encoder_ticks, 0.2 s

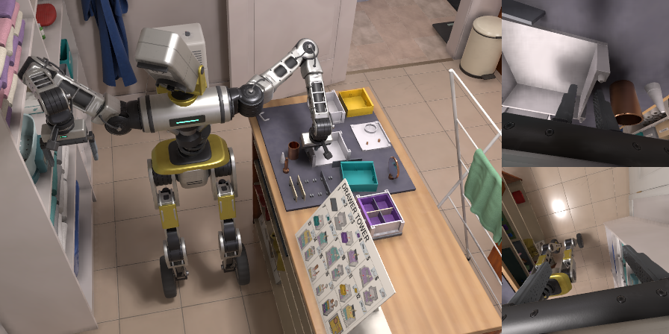R joints 2 136 25 94 -40 105 -159, 322 -336 457, 0 0 -100, 0 -100 0, 110. L joints 75 131 -110 132 77 -85 3, 33 466 58, -42 0 -91, 1 -100 0, 26. Torso joints 459. Base. Camera 1463 -46 1547, -67 13 -73, 19 98 -1
2066,3600,2328,3112,1597,3247,237,110,2901,3540,799,3547,2925,1077,2078,26,459,0,0,2048

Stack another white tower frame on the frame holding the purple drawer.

2066,3600,2328,3112,1597,3247,237,110,2901,3527,780,3540,2914,1094,2086,26,459,0,0,2048
